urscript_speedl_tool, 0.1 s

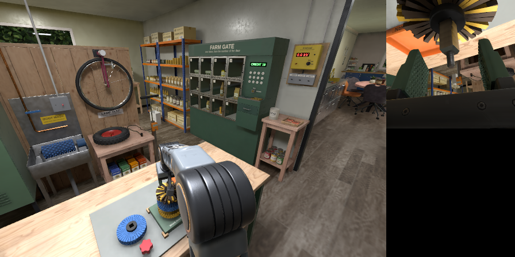R -106 478 544, -13 93 34, -94 0 -35, 62. Base. Camera 691, 0 40 91, 100 0 0

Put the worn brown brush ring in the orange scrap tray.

speedl(in_tool([0.037, 0.004, 0.091, 0.00, 0.00, 0.00]), a=5)
rq_move(86)
set_base([0.000, 0.000, 0.00])
